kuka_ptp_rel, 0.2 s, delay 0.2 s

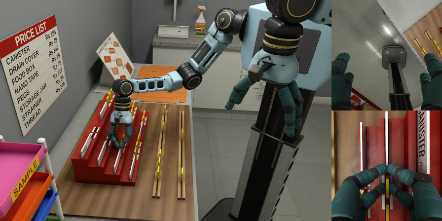R joints 14 22 13 77 37 -84 34, 518 -383 111, 30 25 -92, 64 -76 0, 0, tips 19 -6 130, 19 7 131, -19 10 131, -19 -8 131. L joints 118 25 -104 70 -65 97 -46, 539 134 491, 0 0 -100, 0 -100 0, 112, tips 19 66 131, 19 -66 131, -19 -66 131, -19 66 131. Torso joints 906. Base. Camera 1027 304 774, -64 -57 -51, -68 73 4

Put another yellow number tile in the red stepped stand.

R: PTP_REL {A1 -0.16, A2 0.52, A3 0.43, A4 3.20, A5 0.33, A6 -2.80, A7 1.51}
R: GRIP(15.9)
R: SET_middle({middle_x 0.0, middle_y 1.1, middle_z -0.2})
R: SET_ring({ring_x 0.0, ring_y -1.4, ring_z -0.2})
L: PTP_REL {A1 0.05, A2 0.14, A3 0.01, A4 0.23, A5 0.01, A6 -0.03, A7 0.09}
